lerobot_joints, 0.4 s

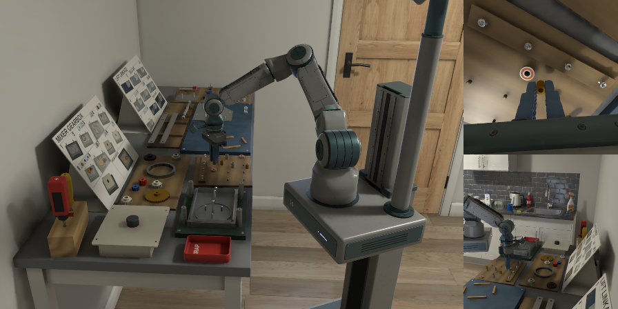R joints -77 -58 -118 104 -61 59 -26, 307 -446 49, 0 0 -100, 18 -98 0, 11. Torso joints 558. Base. Camera 823 1070 842, -33 -84 -44, -93 36 1
{"j1.pos": -76.8, "j2.pos": -58.0, "j3.pos": -117.7, "j4.pos": 104.0, "j5.pos": -61.0, "j6.pos": 59.5, "j7.pos": -26.0, "grip.pos": 10, "t1.pos": 558.1, "forward.pos": 0.0, "left.pos": 0.0, "turn_left.pos": 0.0}

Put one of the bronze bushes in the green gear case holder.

{"j1.pos": -78.7, "j2.pos": -50.3, "j3.pos": -113.6, "j4.pos": 116.9, "j5.pos": -58.4, "j6.pos": 55.7, "j7.pos": -10.5, "grip.pos": 0, "t1.pos": 558.1, "forward.pos": 0.0, "left.pos": 0.0, "turn_left.pos": 0.0}
